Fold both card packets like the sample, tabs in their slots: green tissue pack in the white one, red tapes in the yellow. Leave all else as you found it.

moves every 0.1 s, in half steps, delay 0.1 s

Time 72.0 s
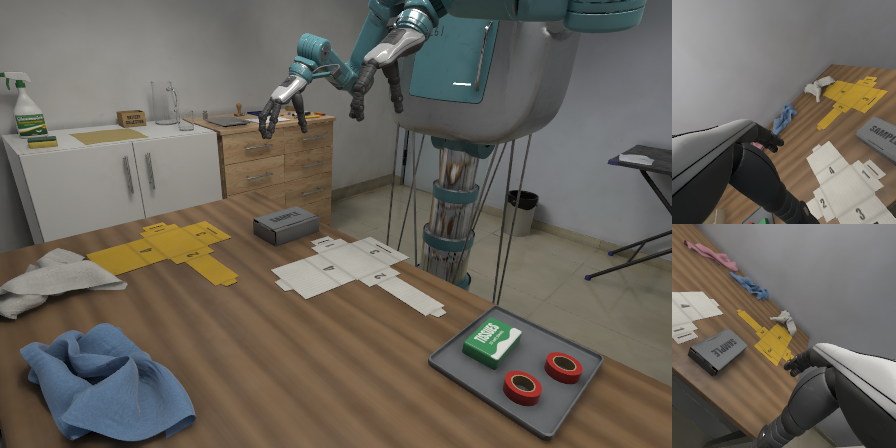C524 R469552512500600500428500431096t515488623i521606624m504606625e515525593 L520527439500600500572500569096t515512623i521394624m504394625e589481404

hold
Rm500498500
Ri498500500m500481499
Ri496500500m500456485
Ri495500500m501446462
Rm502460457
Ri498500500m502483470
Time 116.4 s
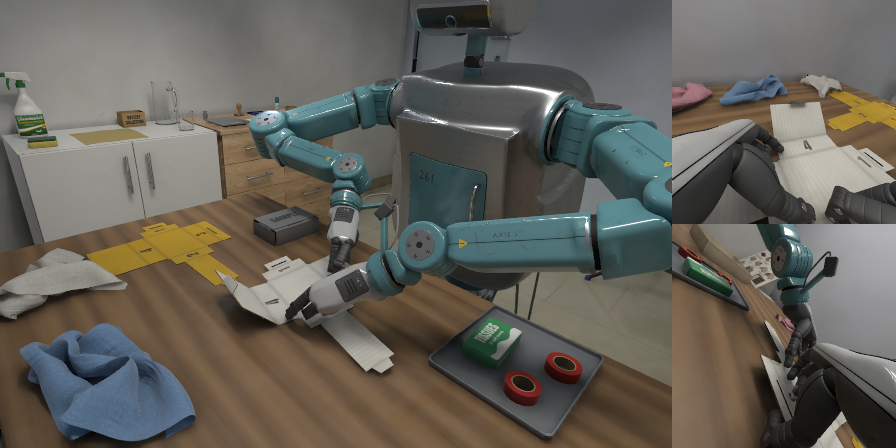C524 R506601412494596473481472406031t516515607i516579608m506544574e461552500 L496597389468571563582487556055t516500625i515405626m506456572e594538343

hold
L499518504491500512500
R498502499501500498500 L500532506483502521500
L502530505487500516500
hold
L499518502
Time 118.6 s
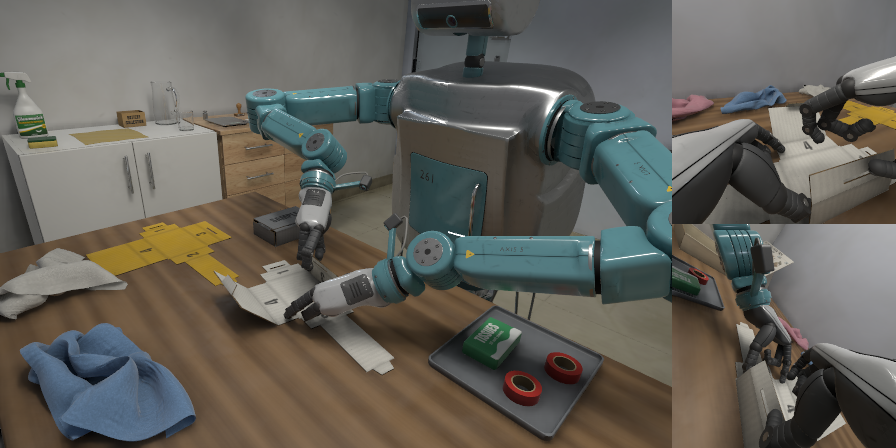C524 R493590404497598480482480404031t517515607i516579608m506544574e459538498 L495600389460571557583501556052t520498625i517406626m506456572e597547344

R488524493509500499500
R493522495509500499500
R498518499509500499500t498501500
R505514504512498498500
R510512508512500498500t498500500
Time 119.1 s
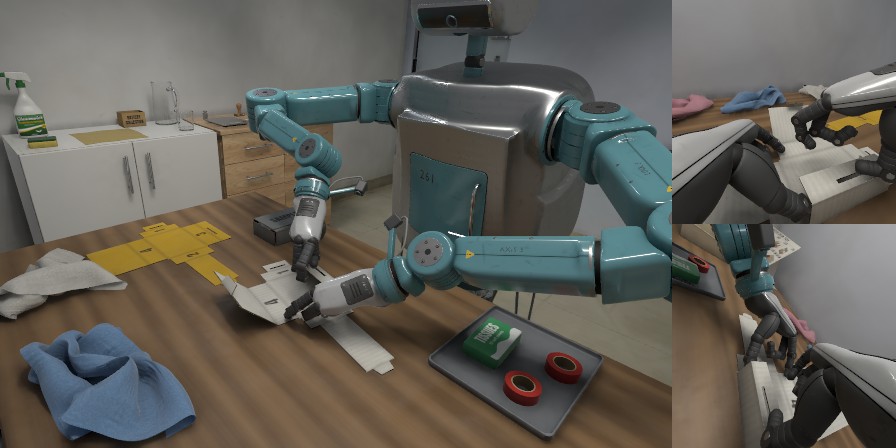C524 R491594403498599489482489402030t515516607i516579608m506544574e459537495 L495600389460571557583501556052t520498625i517406626m506456572e597547344

R515512512510500497500t499499500
R518514515507500498500t500498500
R519518516507500498500t501497500
R519522516e502504494
R518524514t501496500
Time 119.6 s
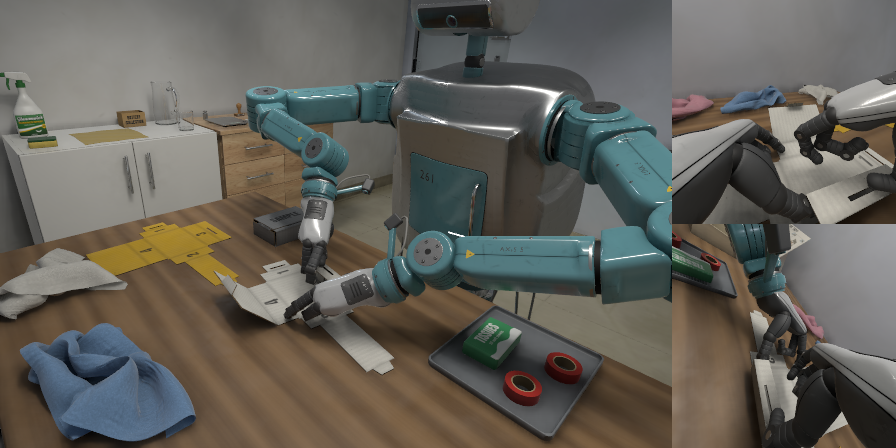C524 R496595406499600496481496402029t515517607i516579608m506544574e460536492 L495600389460571557583501556052t520498625i517406626m506456572e597547344

R513520511
hold
R502502505t500498500
R502486505497500501500
R504468506495500502500
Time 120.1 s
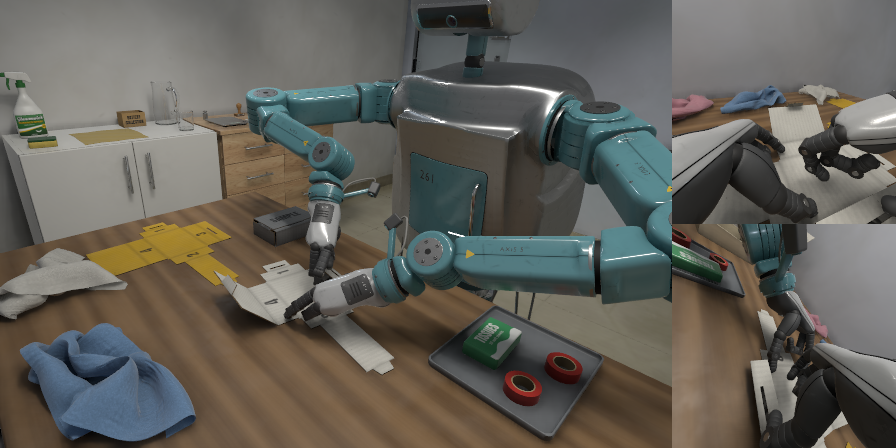C524 R498597408499600497481496402032t516514607i516579608m506544574e460537492 L495600389460571557583501556052t520498625i517406626m506456572e597547344

R508450507493500502500
R509454506494500500500t500501500
R504476501
R500496500
hold
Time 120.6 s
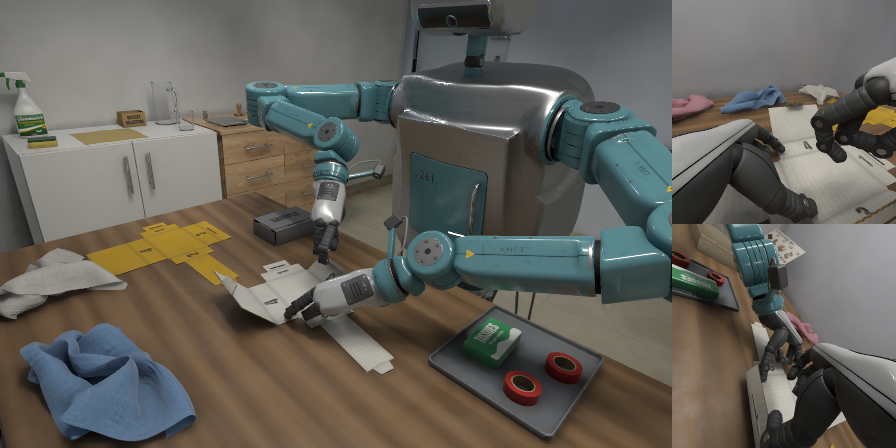C524 R500588409499600492481492402031t516515607i516579608m506544574e459533494 L495600389460571557583501556052t520498625i517406626m506456572e597547344

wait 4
R496502499
hold
hold
hold
R484502509498512495500t499497504i499503505 L500506504i498500500
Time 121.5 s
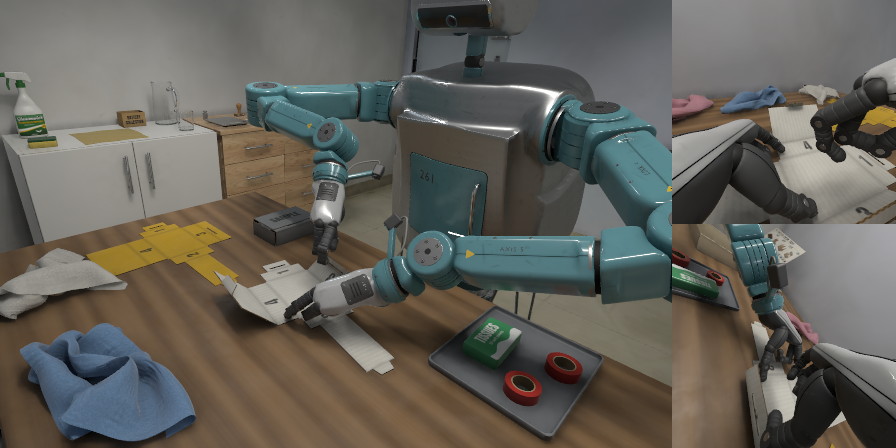C524 R500588409499600492481492402031t516515607i516579608m506544574e459534494 L495600389460571557583501556052t520498625i517406626m506456572e597547344

R469502520495524490500e493506534 L500494504t495504500i498499500m500500501
R459502527494530487500 L500468506497504497500t495505499i498498499m500500502
R461500528494532487500 L499446508496508500500t497504499i499498499
R462500526496532488500 L499456508488516502500i500498500
R462500526496532488500 L498480510481524503500e486458499
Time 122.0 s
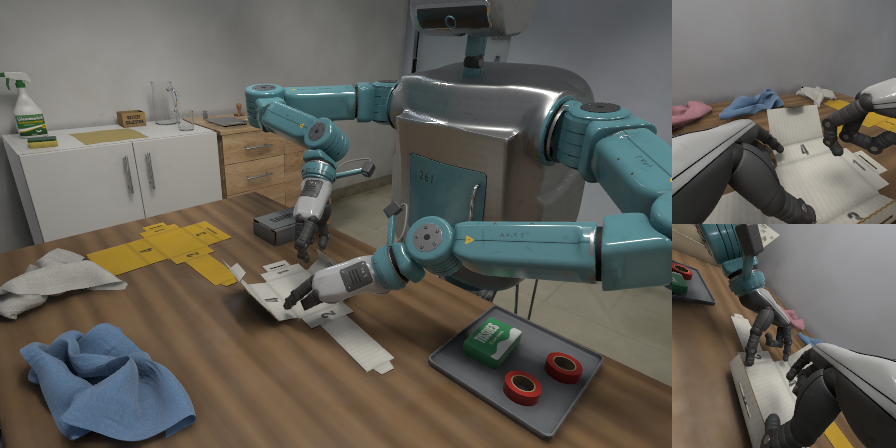C524 R492588414505599488462491408036t515512611i515582613m506544574e458536503 L495594390462573557584501554057t515502624i515404625m506456574e597542343

R462502526496532488500 L497494512479528505500t500501500e480462501
R462502526494530487500 L499498514477528504500e478462502
R460502525494530487500 L499500514477530504500
R459500527496532488500 L499498514477530504500
R461500528496532488500 L498498516479528505500
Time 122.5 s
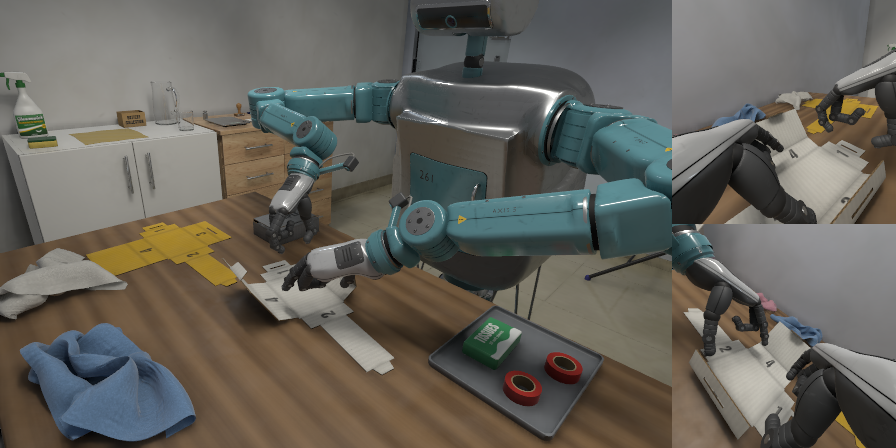C524 R482588420513597481436493423036t515512611i515582613m506544574e457538513 L495591393472582550594513531060t515504624i515403626m506456574e592532344

R465504525496530488500 L500500517479528505500
R470522521495524490500e503506525 L500500517477530504500
R476536516497520492500e503514519 L500500517477530504500
R486528509 L498498516477528504500
L500498517477528504500
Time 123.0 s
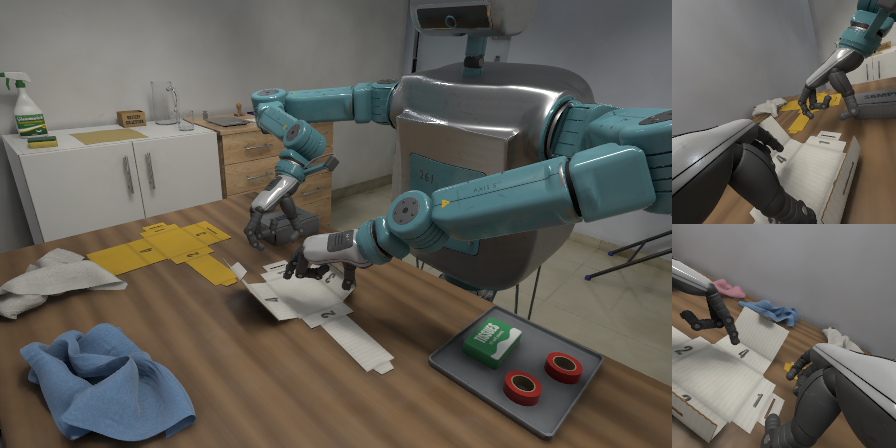C524 R474592426517595474419498441036t515512611i515582613m506544574e458541521 L495591397481590539598520501060t515504624i515403626m506456574e585521346

L500500517479528505500
L500500515479528505500
L500500515477528504500
L500500517477528504500
L500500517478530502500
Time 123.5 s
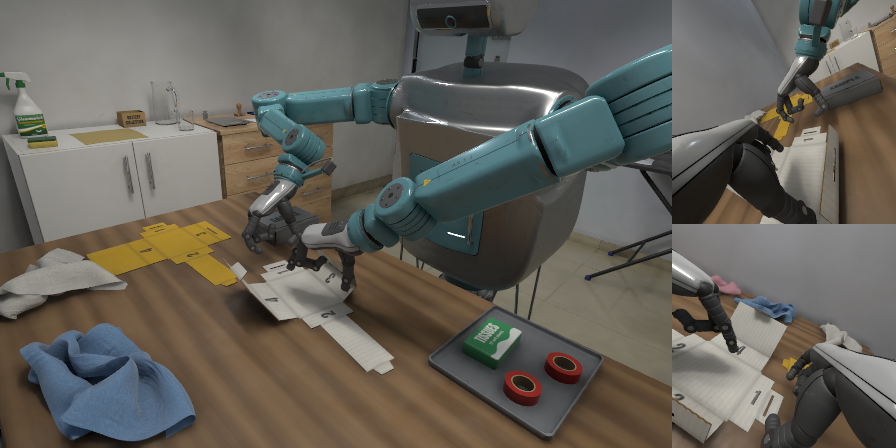C524 R473593426517595474418498443036t515512611i515582613m506544574e458541521 L496591401485596524594521472060t515504624i515403626m506456574e577510352

L500498517477530504500
L502498518477528504500
L502500518479528505500
L502502518479530505500
L502500518477528504500
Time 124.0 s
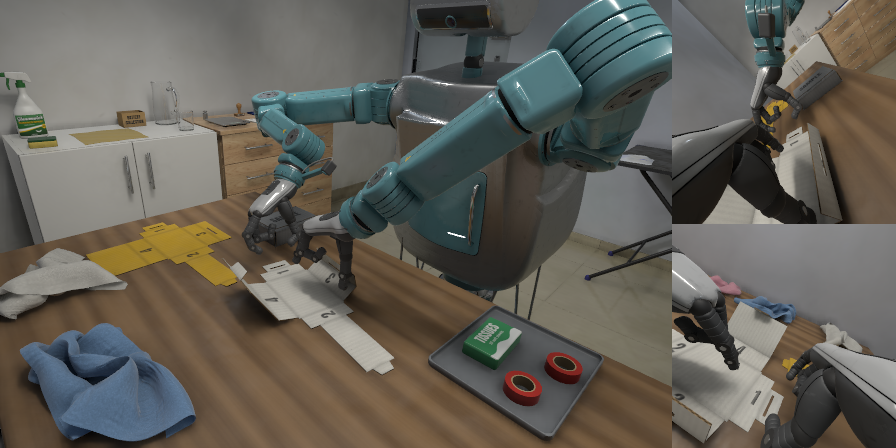C524 R473593426517595474418498442036t515512611i515582613m506544574e458541521 L496591405486599507582516444060t515504624i515403626m506456574e569501361

L502500518477528504500
L502500518477528504500
L502502516479530505500
L500500515480528503500
L500500511487516501500
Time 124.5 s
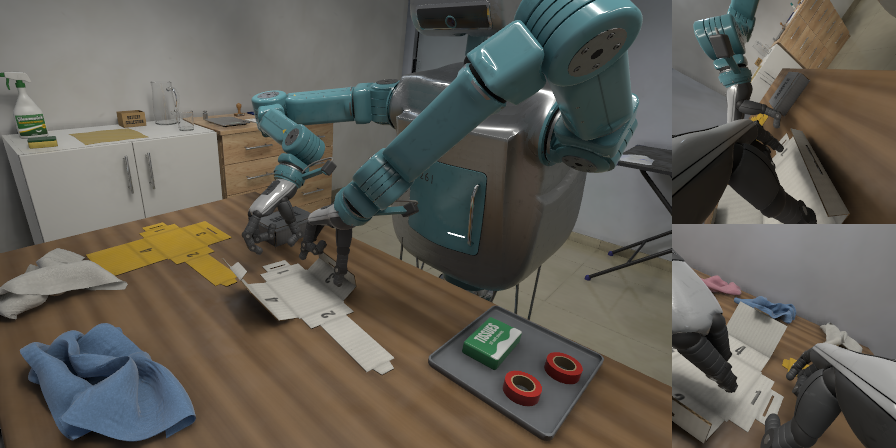C524 R473593426517595474418498442036t515512611i515582613m506544574e458541521 L496591409481598491563505423060t515504624i515403626m506456574e563494370

hold
hold
R500500500
hold
hold
hold
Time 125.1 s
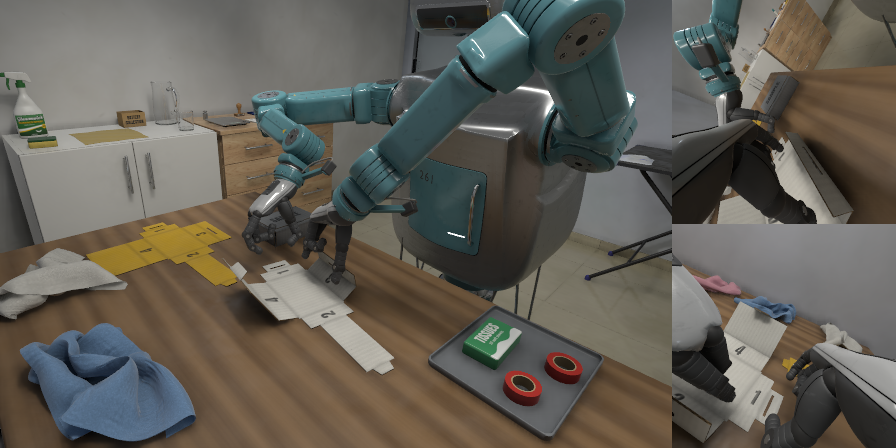C524 R473593426517595474418498442036t515512611i515582613m506544574e458541521 L496591410480597487558501418060t515504624i515403626m506456574e561492374

R502498501
hold
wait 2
L500524500500502500500
L501548498
L499548497
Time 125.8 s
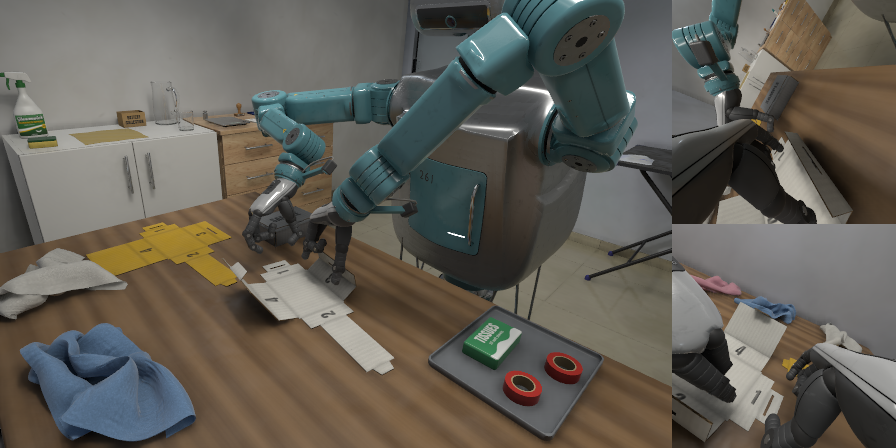C524 R474593426517595474418498442036t515512611i515582613m506544574e458541522 L496593410480597487557501418060t515504624i515403626m506456574e560493373

R500504500 L498534499499500502500
R499524502500502500500 L499518502497500507500
R497544501 L503514499494500510500
R498536499 L501512498495500507500t501497501
R498514499 Lt502497501
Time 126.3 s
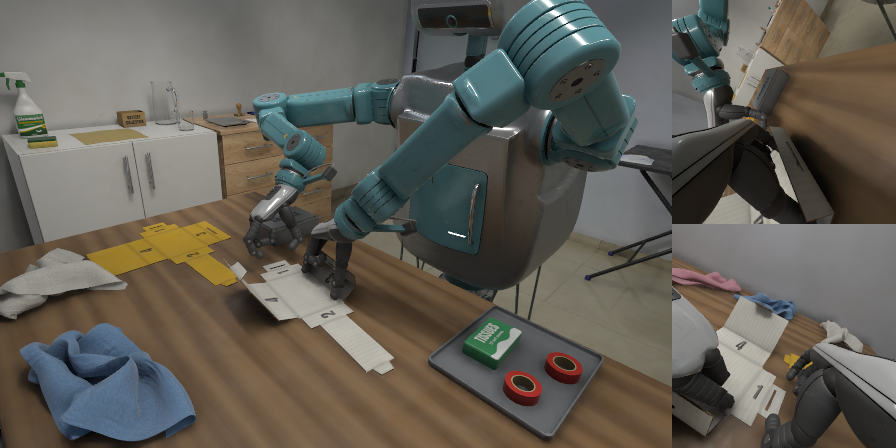C524 R474598427516595474418499443036t515512611i515582613m506544574e459544521 L496599410476596484557501418061t514506624i514403626m506456574e559501368

Lt502497501
hold
Lt502496501i501500499
hold
Li501501500
R499504497501500498500 L501514496t501497501m500500499
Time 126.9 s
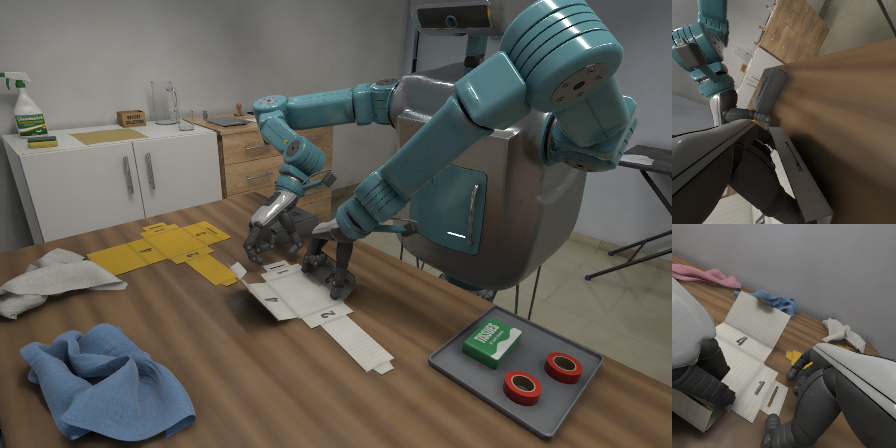C524 R473599427516595474418498443036t515512611i515582613m506544574e459545521 L496599410475595483557500418061t514506624i515403625m506456574e560501368

R499510497
R499516497
R499518497
R498512499
Lm500500499
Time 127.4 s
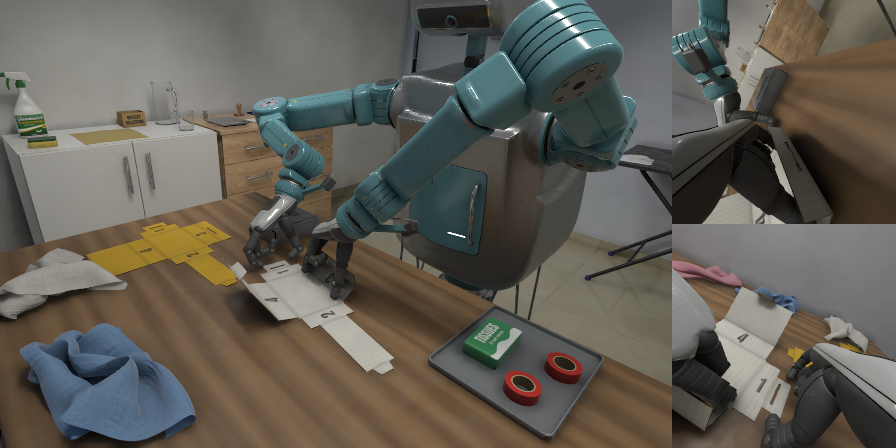C524 R474602426517595474418499443036t515512611i515582613m506544574e459546521 L496599410475595483557500418061t514505624i514402625m506456573e560501368

R498504499 Li501502501
Rt500500501
hold
Ri501500500
hold
R498504499502500501500
R498506499503500499500
R499508497503500497500t500505495i500495494
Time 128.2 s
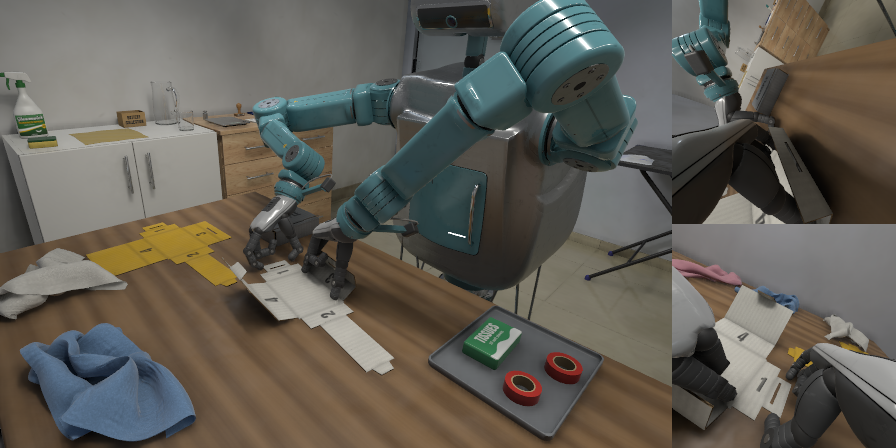C524 R473602426517595475418500443036t516512612i516582613m506544574e459546521 L496599410475595483557501418061t514505624i514403625m506456572e560501367

R499510497i500495495
R499510497i500496496
R501506498t501504499i500501500
R501504498t501505499
R501504498t501505500
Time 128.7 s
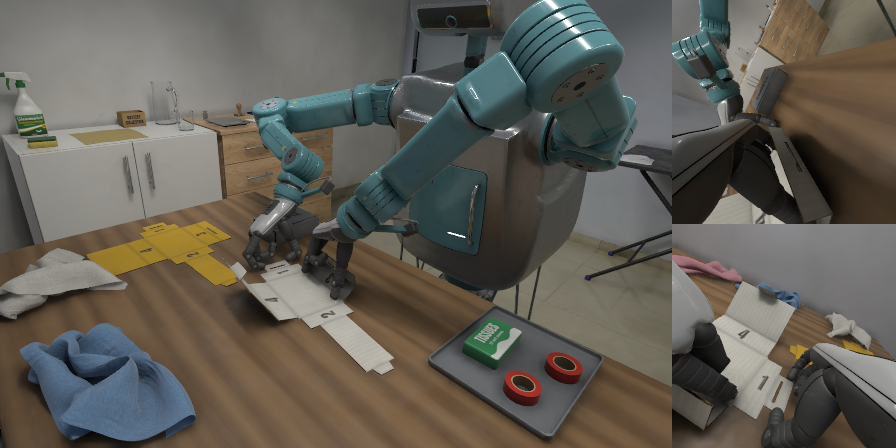C524 R474603426518595476418501443027t516518607i516577608m506544574e459547520 L496599410475595483557501418061t514505624i514403625m506456572e560501367

Rt500501499i500498499
Rt500504499i501494499m500500498
Rt500507498i501490498m500500497
Rt501509498m500500497
Rm500500497
Rm500500497
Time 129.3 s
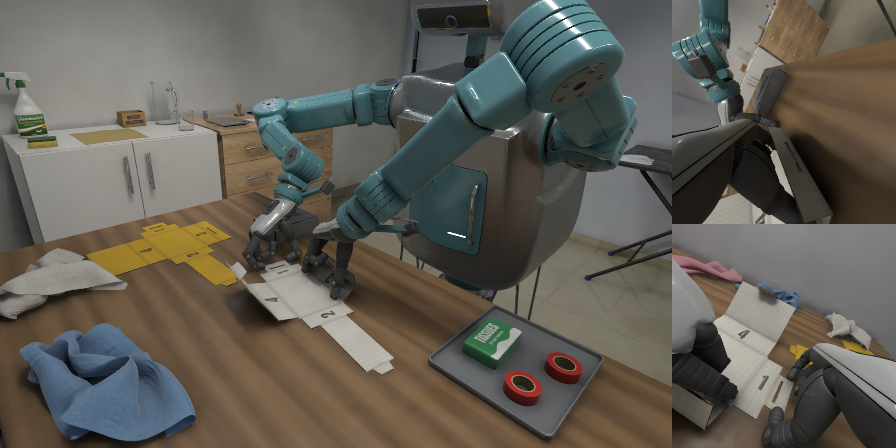C524 R474604426518595475418501443027t516518607i516577607m506544571e459547520 L496599410475595483557501418061t514505624i514403625m506456572e560501367

R497498501504500501500m500500497
R497492501509500506500m500500497
R499482497515500510500
R502474494520500514500m500500497e493470452
R503474493522500515500
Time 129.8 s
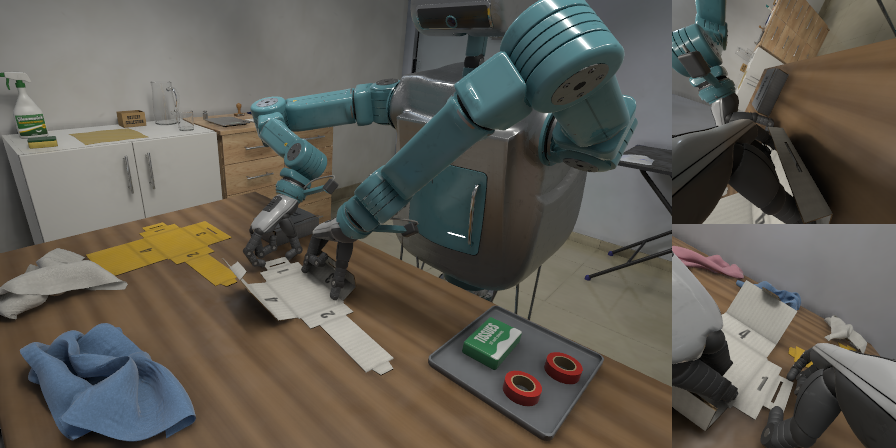C524 R474601426513598483418501443027t517518607i516577608m506544567e458545517 L496599410475595483557501418061t513505624i514402625m506456572e560501367

R504480491521500512500m500500497
R504482489517500511500
R504484489517500511500
R507484488517500511500t500509497m500501499
R508486486517500511500
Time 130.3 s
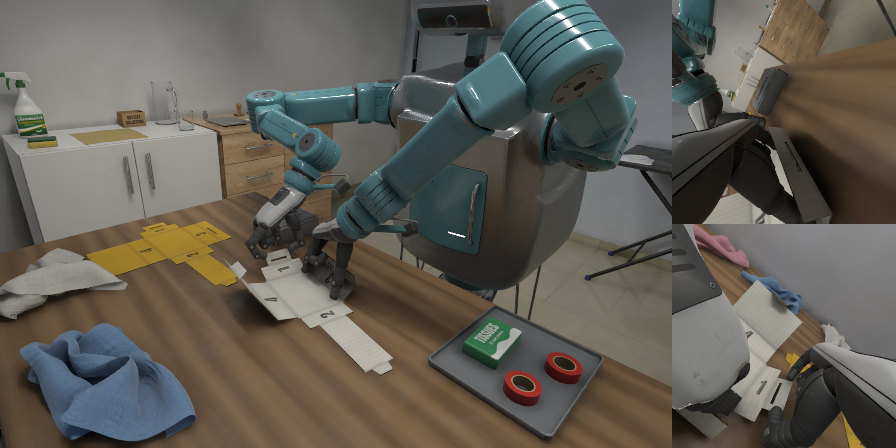C524 R475596425501600500418501443027t517518607i516577608m506544563e458539504 L496599410475595483557501418061t513505624i514402625m506456572e560501367

R508488484517500511500
R508490486515500510500t499507498i501493498
R504494489510500506500t500502499i500497499
Rt500499500i500501500
Rt500499500i500502500 L499514497
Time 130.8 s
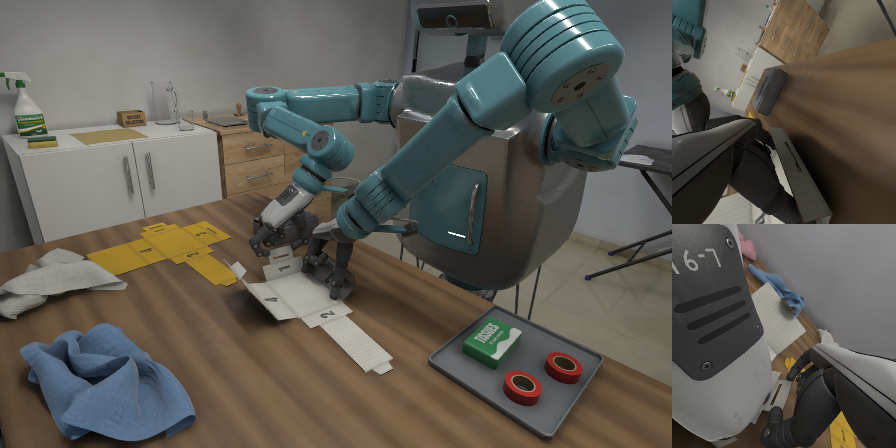C524 R476593422493599512418501443028t517518607i516577608m506545563e460536492 L496599410475595483557501418061t513505624i514402625m506456572e560501367

Rt499498501i499503502
Rt499496503i499503503m500499505
Rt499496502m500498507
Rm500498507
R497498501m500500506
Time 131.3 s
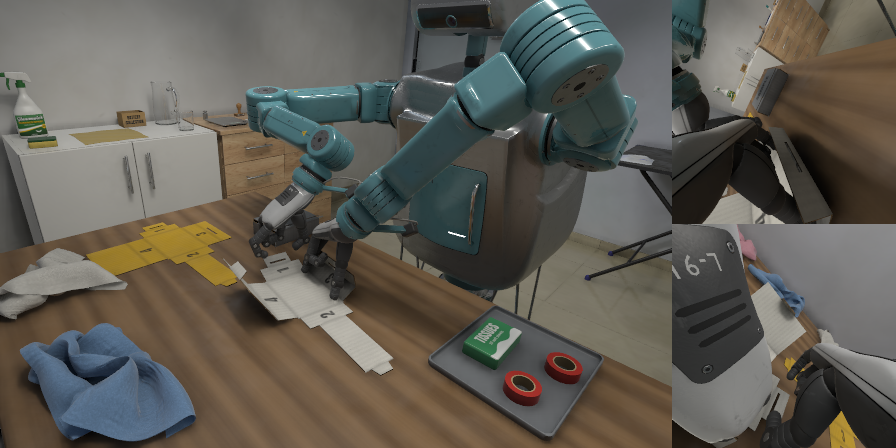C524 R476593422493599512418501443033t516514609i515581611m506543568e460536491 L496599410475595483557501418061t513505624i514403625m506456572e560501367

R491484512496500499500m500501504
R485470522495500496500m500501503e489478539
R487476516
R494490504
hold
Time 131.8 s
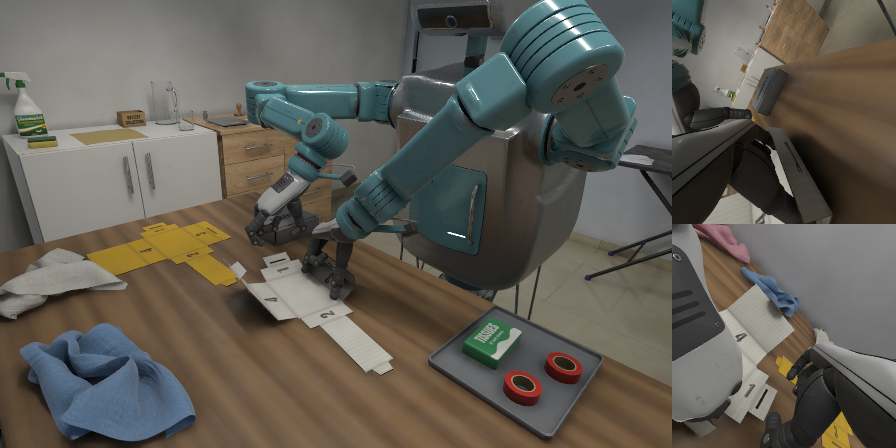C524 R474589425495599510418501443034t516513609i515581611m506543574e459533497 L496599410474595483557501418061t513505624i514403625m506456572e560502367

hold
R498502499
hold
hold
R496504499
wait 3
R496506499496486500500t500502500i500499500
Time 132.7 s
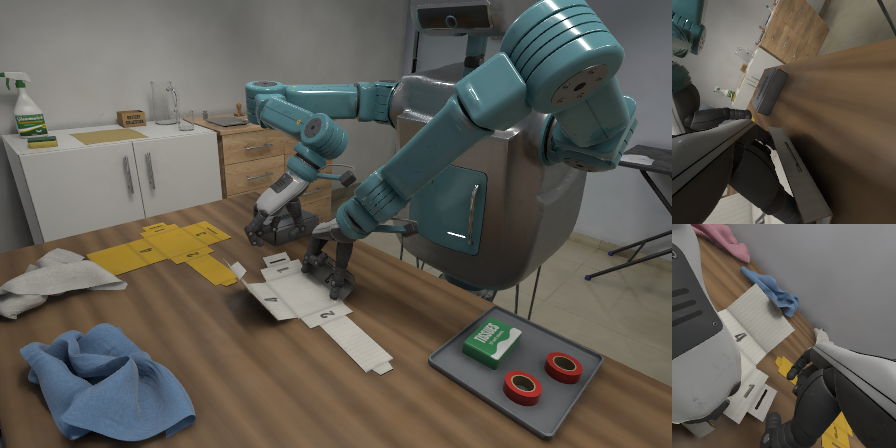C524 R474589425495599510418501443034t516513609i515581611m506543574e458533497 L496599410474595483557501418061t513505624i514403625m506456572e560501367

R497510497488472502500t500505499i501496499m500500499
R496512499487464501500t500502500i500499500m500500501
R494512498488464502500t500504499i500496499m500500499
R494512498488464502500t500506499i500494499m500500497
R494512498487464501500t500506498i501494498
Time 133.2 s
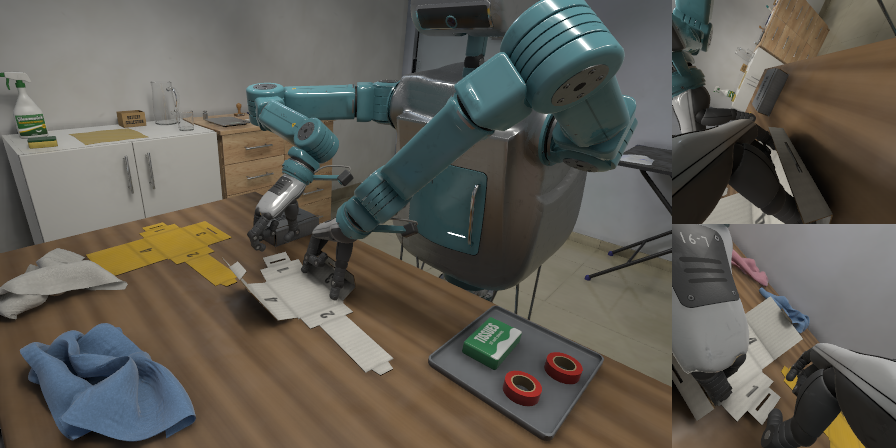C524 R473591424492600499435494424028t516517609i516577610m506544573e457535506 L496599410474595483557501418061t513505624i514403625m506456572e560501367

R494512498487464499500m500500497
R494512498487464499500t500495499i500504498m500500503e503502548
R494510498487464501500i499506499
R494510498487466501500
R494512498489466500500i500502500
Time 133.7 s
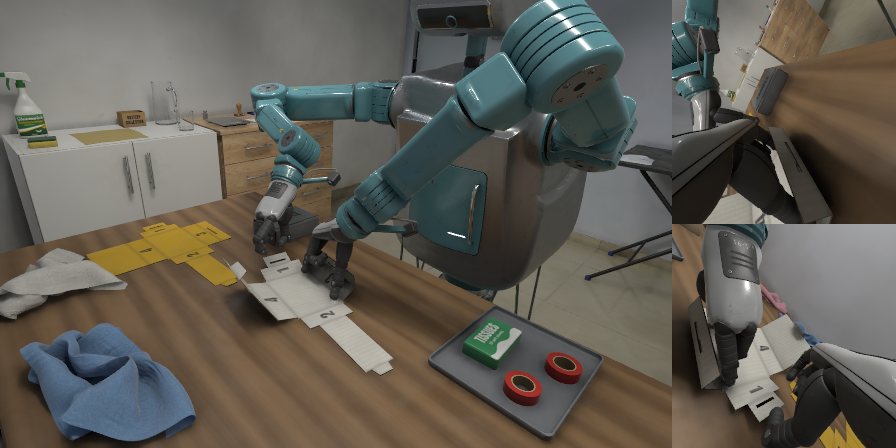C524 R472594424493599485464484408028t516517607i516577608m506543574e458537519 L496599410474595483557501418061t513505624i514403625m506456572e560501367

R495514496489464500500t500499500
R495514496487464499500
R494512498487464499500
R494512498488464502500
R493512495488466502500e498468495
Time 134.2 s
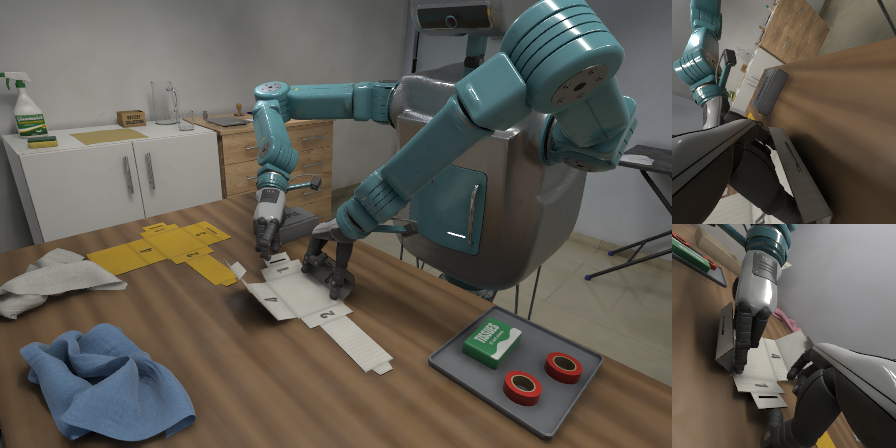C524 R471597423499596474495474404030t516516607i516578608m506544574e459537527 L496599410474595483557501418061t513505624i514403625m506456572e560501367

R496520494491480501500e497478486
R498524493e498504488
R506520490e499520491
R508508484e499516487
R512500481e499512487
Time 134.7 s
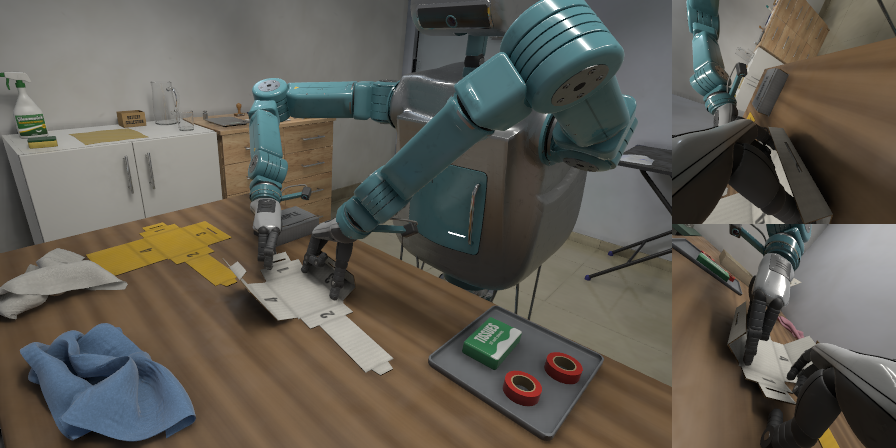C524 R472601421502595469507469405030t516516607i516578608m506544574e458535524 L496599410474595483557501418061t513505624i514403625m506456572e560501367

R511500483e499510487
R506496490503498499500e498502493
R501492496504500500500e498490493
R503480493
R506472490
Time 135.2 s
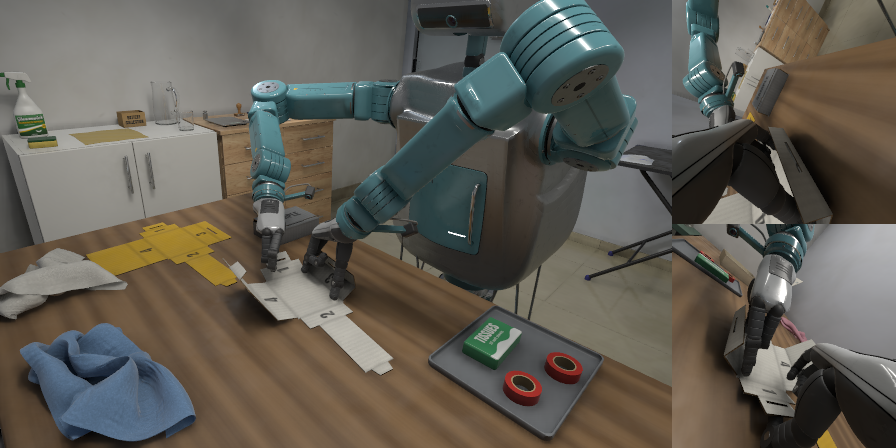C524 R474599418502596471507471405030t516516607i516578608m506544574e458536522 L496599410474595483557501418061t513505624i514403625m506456572e560501367

R504480491
R500492496
hold
hold
R507490488503498499500
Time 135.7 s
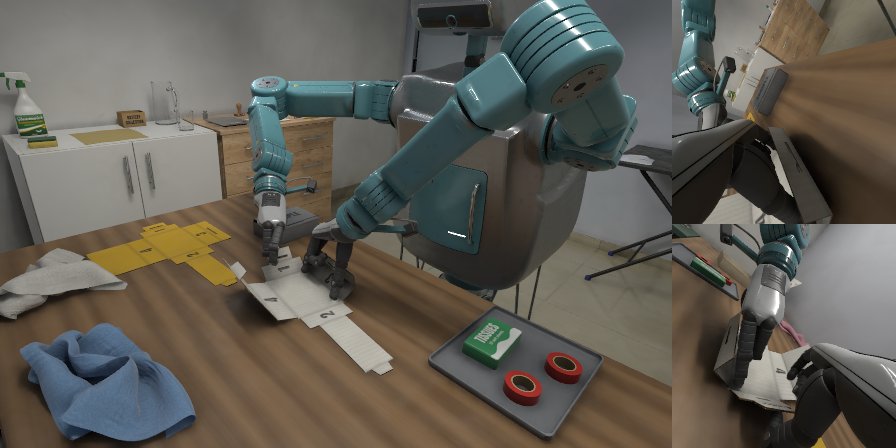C524 R475596417502596471507471405030t516516607i516578608m506544574e458534520 L496599410474595483557501418061t513505624i514403625m506456572e560501367

R513478477504498500500t500499500
R518476471504500501500
R519484469504502500500
R522492466506500500500
R519498467508500501500
